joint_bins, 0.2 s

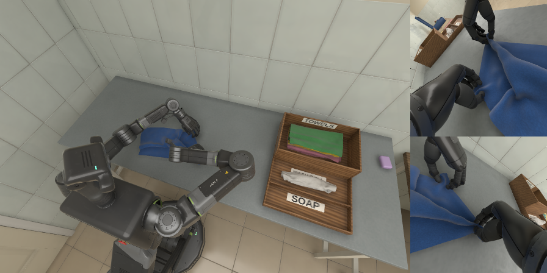R joints 99 37 -106 131 52 -99 124, 405 -146 36, 1 -1 -100, 89 -46 2, 3, tips 14 40 123, 21 58 125, 4 58 125, -13 54 122, -28 55 109. L joints 72 4 -56 53 87 -84 -66, 540 -47 16, 0 -2 -100, 28 96 -2, 18, tips 16 -35 121, 21 -67 124, 4 -70 124, -12 -69 122, -27 -71 109. Torso joints 255. Base. Camera -16 -426 1010, 48 24 -84, 34 -94 -7

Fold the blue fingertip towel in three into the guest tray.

128 128 128 128 128 128 128 0 128 128 128 128 128 128 128 128 128 128 128 128 128 128 128 127 128 128 129 128 128 129 42 128 128 129 128 129 128 128 129 128 128 130 128 128 130 128 128 128 128 128
